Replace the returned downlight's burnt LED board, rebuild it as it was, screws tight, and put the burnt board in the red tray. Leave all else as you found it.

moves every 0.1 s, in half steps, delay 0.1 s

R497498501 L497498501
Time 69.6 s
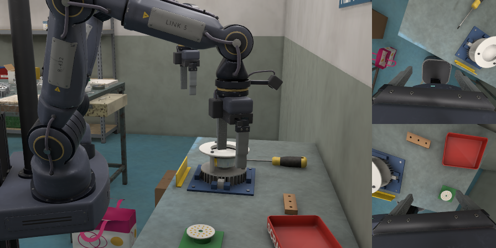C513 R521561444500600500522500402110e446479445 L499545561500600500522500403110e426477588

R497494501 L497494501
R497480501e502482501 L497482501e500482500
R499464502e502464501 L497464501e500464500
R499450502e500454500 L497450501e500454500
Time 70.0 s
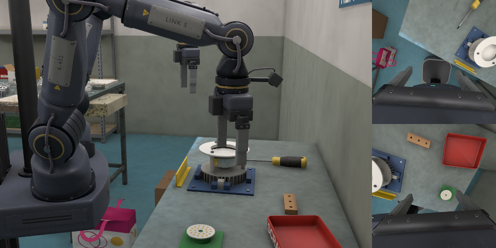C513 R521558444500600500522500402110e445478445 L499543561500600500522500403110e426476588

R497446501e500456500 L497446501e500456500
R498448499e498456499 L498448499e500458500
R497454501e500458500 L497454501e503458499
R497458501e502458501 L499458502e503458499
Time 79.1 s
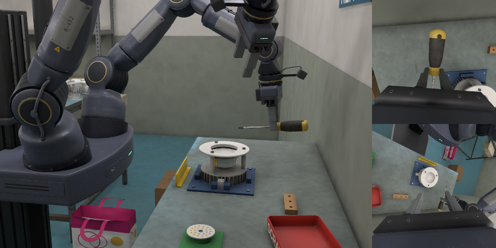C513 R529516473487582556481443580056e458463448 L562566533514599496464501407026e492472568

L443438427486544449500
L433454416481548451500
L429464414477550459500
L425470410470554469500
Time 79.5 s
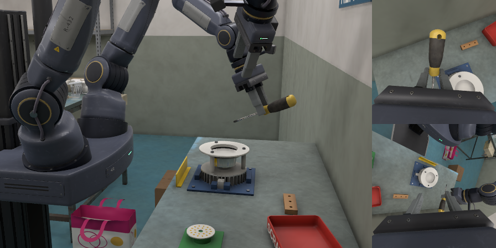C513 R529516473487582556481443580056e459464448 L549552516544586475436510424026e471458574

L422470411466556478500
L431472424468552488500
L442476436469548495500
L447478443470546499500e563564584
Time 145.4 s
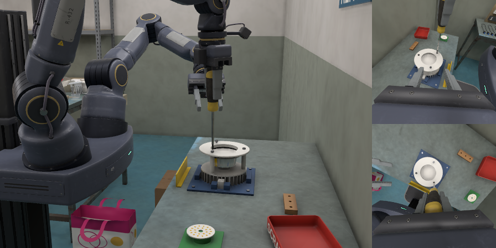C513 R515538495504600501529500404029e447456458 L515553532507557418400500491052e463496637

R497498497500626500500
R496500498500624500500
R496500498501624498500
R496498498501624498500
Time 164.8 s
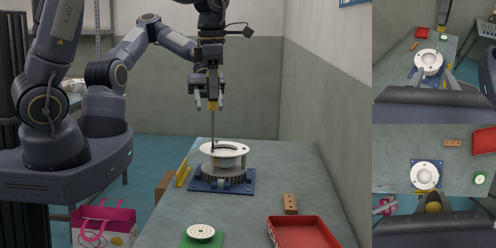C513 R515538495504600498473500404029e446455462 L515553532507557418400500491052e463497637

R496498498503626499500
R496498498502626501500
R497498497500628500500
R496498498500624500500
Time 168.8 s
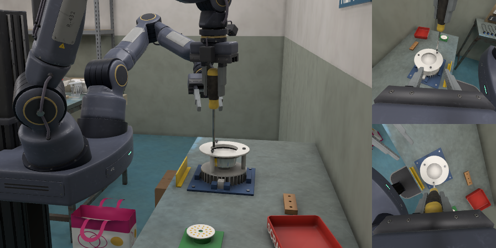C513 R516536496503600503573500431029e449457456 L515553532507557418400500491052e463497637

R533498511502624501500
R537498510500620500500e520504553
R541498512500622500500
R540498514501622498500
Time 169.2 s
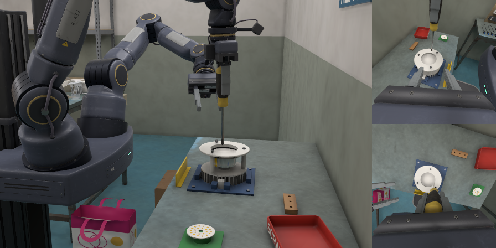C513 R524536498504600500493500400029e453458466 L515553532507557418400500491052e463496637

R539500511501624498500
R537498510501620498500
R531498510500622500500
R526498510500622500500
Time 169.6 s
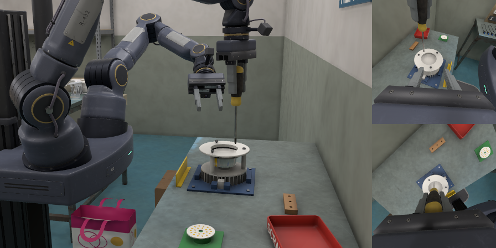C513 R532536501503600497418500442029e459462478 L515553532507557418400500491052e463496637

R519500507501620498500
R512500503501620498500
R503504499501604498500
R498506499501578498500
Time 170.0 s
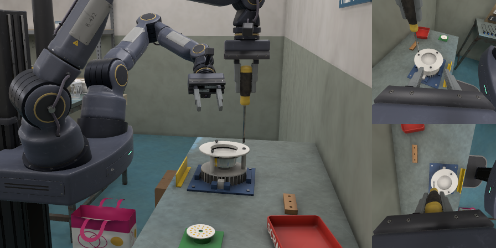C513 R536536503499600496403500523029e462465485 L515553532507557418400500491052e463496637

R496504498500546500500
R498500499500516500500
hold
hold
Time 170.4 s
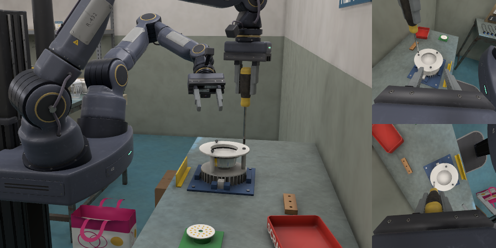C513 R536537503498600496413500550029e462465487 L515553532507557418400500491052e463496637

hold
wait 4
R497506497500510500500
R496512498500518500500
R496516498500514500500
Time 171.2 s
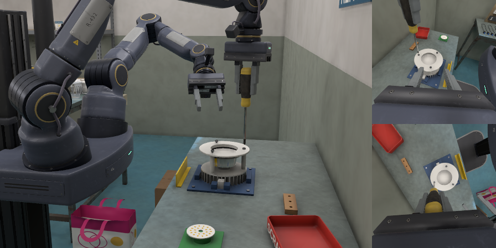C513 R536537503498600496414500551029e462465487 L515553532507557418400500491052e463496637

R498514499500496500500
R499508497500452500500
R499506497500408500500
R499504497500382500500
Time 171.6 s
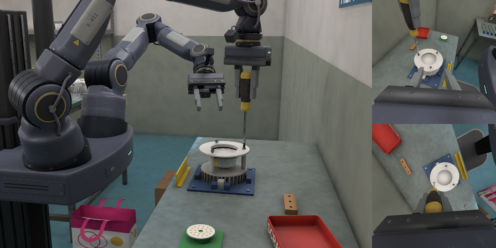C513 R536540503498600496411500545029e462466487 L515553532507557418400500491052e463496637

R499504497500376500500
R499504497500376500500
R499504497500376500500
R499504497500376500500
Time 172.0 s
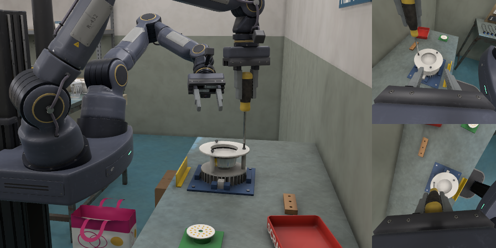C513 R536540503502600496407500463029e463464480 L515553532507557418400500491052e463497637

R501504498500374500500
R500502500500374500500
R498502499500378500500
R498502499501376498500
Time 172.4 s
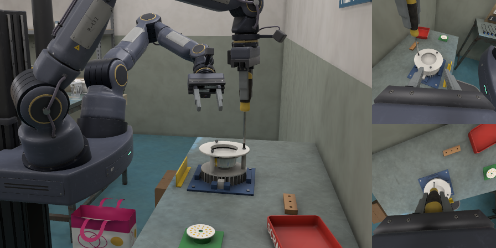C513 R537540503504600499470500405029e464465473 L515553532507557418400500491052e463497637

R498502499501374498500
R497502501501374498500
R497502501501378498500
R497502501500376500500
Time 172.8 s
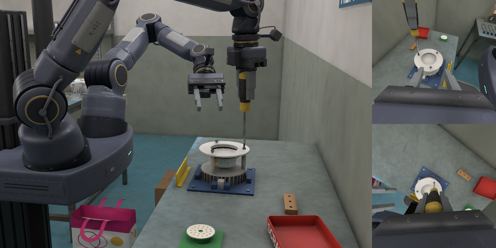C513 R536540503503600502554500416029e466466466 L515553532507557418400500491052e463497637

R498502499500374500500
R496502498503374499500
R496502498503376499500
R496502498501376498500
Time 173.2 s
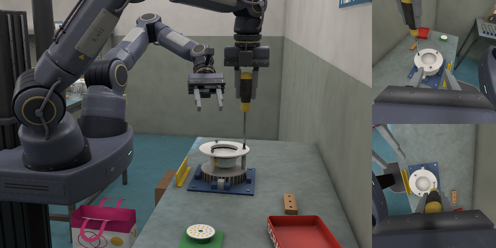C513 R536540503500600504599500487029e470469461 L515553532507557418400500491052e463497637

R497502501500374500500
R496502498500376500500
R496502498502376501500
R497502497502374501500
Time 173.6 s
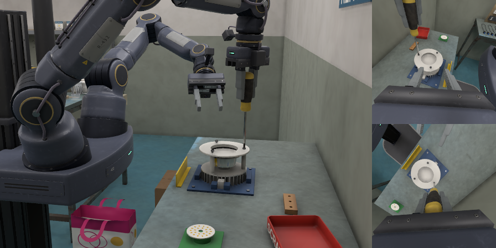C513 R536540503497600502573501568029e473473457 L515553532507557418400500491052e463497637

R497502497502378501500
R496502498500378500500
R496502498500384500500
R499502497502422501500
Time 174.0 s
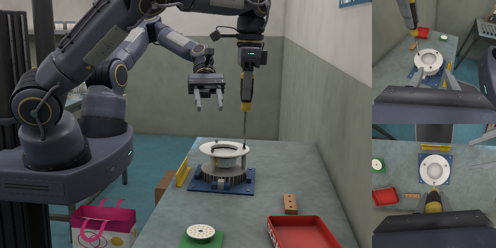C513 R536540503496600499494501600029e476476455 L515553532507557418400500491052e463496637

R499502497502470501500
hold
hold
R496494498
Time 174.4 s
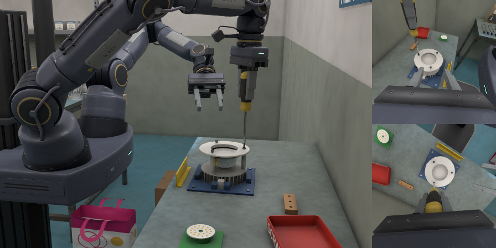C513 R536540503496600498461500592029e478478454 L515553532507557418400500491052e463496637

R496488498502508501500
R496488498502550501500
R498494499500596500500
R498496499500618500500
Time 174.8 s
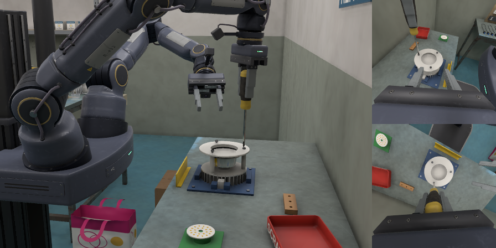C513 R536539503495600499474500597029e477477454 L515553532507557418400500491052e463497637

R498496499500622500500
R498498499501626498500
R498498499500626500500
R498498499500624500500
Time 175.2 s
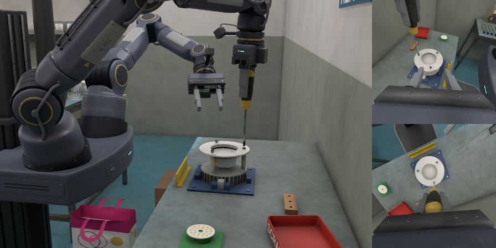C513 R536539503497600503558500582029e474473457 L515553532507557418400500491052e463496637

R498498499500624500500
R498498499500624500500
R498498499502626501500
R499498497500624500500
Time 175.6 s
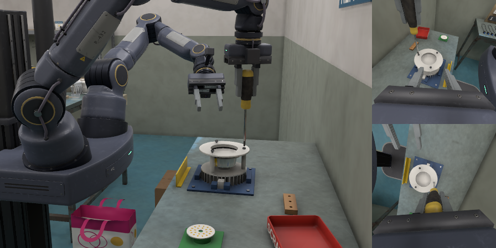C513 R536538503500600504600500507029e470469460 L515553532507557418400500491052e463496637

R499498497500626500500
R499498497500626500500
R497498497500626500500
R497498497500628500500
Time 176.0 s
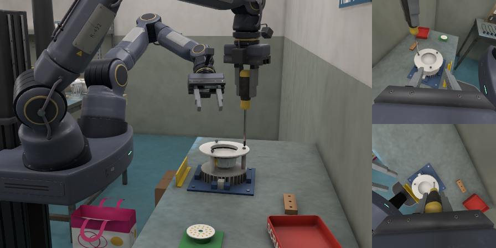C513 R537539503503600503568500427029e466466465 L515553532507557418400500491052e463497637

R497498497501624498500
R497498497501624498500
R497498497502628501500
R496498498502626501500
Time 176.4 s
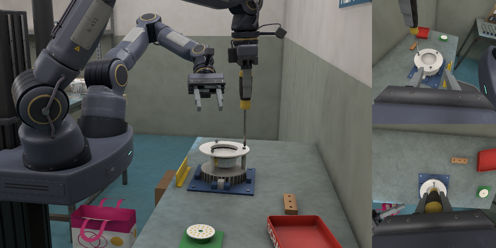C513 R537538503505600499485500401029e463464472 L515553532507557418400500491052e463497637

R496500498500624500500
R496498498500624500500
R496498498500624500500
R496498498501626498500
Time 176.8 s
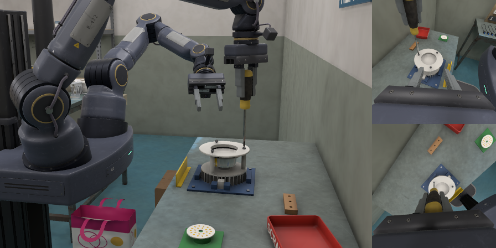C513 R536538503502600496413500450029e463464479 L515553532507557418400500491052e463496637

R496498498501624498500
R497498497500626500500
R496500498500626500500
R496498498500626500500
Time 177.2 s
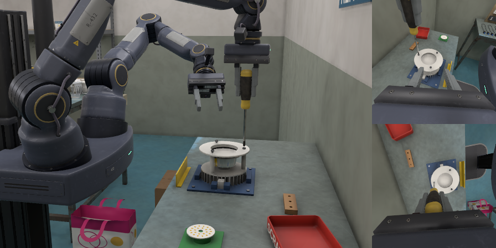C513 R536538502499600496407500537029e462465486 L515553532507557418400500491052e463496637

R496498500500614500500
R496506498500574500500
R496514498500522500500
R499510497500456500500
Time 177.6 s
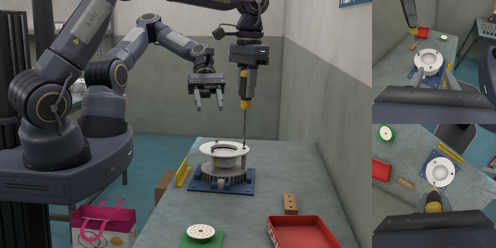C513 R536539503496600498458500591029e462467491 L515553532507557418400500491052e463496637

R497504497500406500500
R499504497500380500500
R499504497500372500500
R499504497500370500500
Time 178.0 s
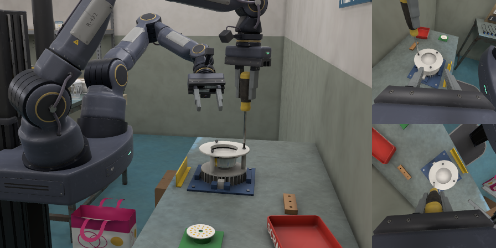C513 R536540503498600497419500559029e462466488 L515553532507557418400500491052e463496637

R499504497500370500500
R499504497500374500500
R499504497500372500500
R499504497500372500500
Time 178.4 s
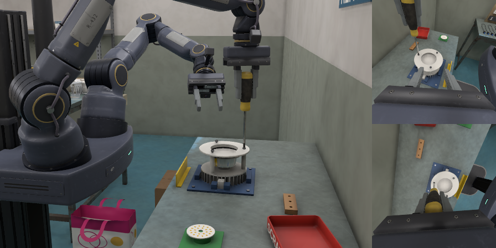C513 R536540503502600496404500472029e463464481 L515553532507557418400500491052e463497637

R499504497500374500500
R498504499500374500500
R498504499498372499500
R498504499498372499500
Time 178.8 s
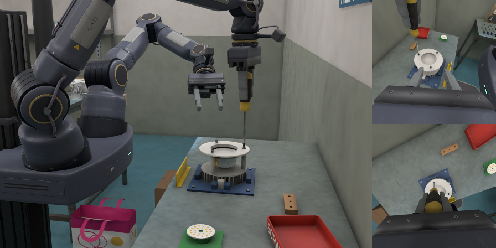C513 R537540503504600499462500408029e464464473 L515553532507557418400500491052e463497637

R498502499500372500500
R498502499500372500500
R498502499500370500500
R498502499500372500500
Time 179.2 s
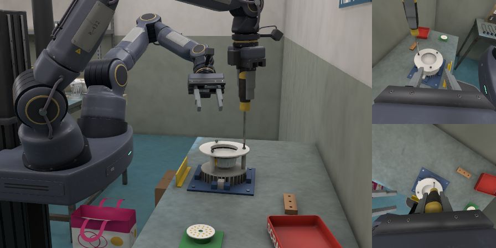C513 R536540503504600502548500412029e466466466 L515553532507557418400500491052e463497637

R496502498500372500500
R496502498501372498500
R496502498501370498500
R496502498500370500500
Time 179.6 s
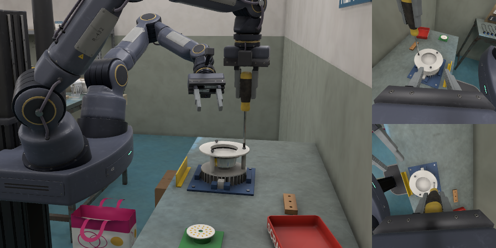C513 R536540503501600504598500483029e469469461 L515553532507557418400500491052e463497637

R496502498500374500500
R496502498500374500500
R497502497500374500500
R497502497500370500500
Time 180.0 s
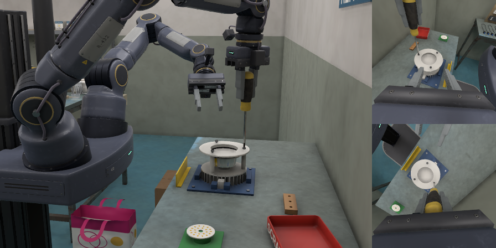C513 R536540503497600503575500566029e473473457 L515553532507557418400500491052e463496637

R497502497502372501500
R497502497502374501500
R497502497500380500500
R497502497500422500500
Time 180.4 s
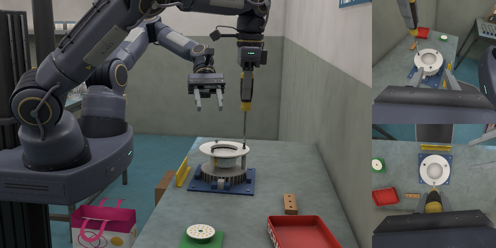C513 R536540503496600499494500600029e476476455 L515553532507557418400500491052e463496637

R499502497502466501500
hold
hold
R496494498
